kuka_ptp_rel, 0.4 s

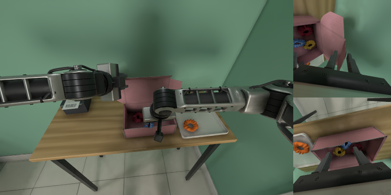R joints 70 35 -90 116 48 -84 83, 430 -93 101, 38 1 -93, 0 100 1, 68. L joints 88 37 -96 119 29 -57 -1, 517 18 259, 76 -41 -51, 55 -2 84, 30. Torso joints 449. Base. Camera 123 -12 528, 73 -11 -68, -14 -99 0

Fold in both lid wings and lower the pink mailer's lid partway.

R: PTP_REL {A1 6.69, A2 21.23, A3 3.04, A4 6.41, A5 13.79, A6 13.35, A7 -31.27}
R: GRIP(29.9)
L: PTP_REL {A1 6.44, A2 4.98, A3 -0.17, A4 -8.31, A5 33.40, A6 8.47, A7 -18.29}
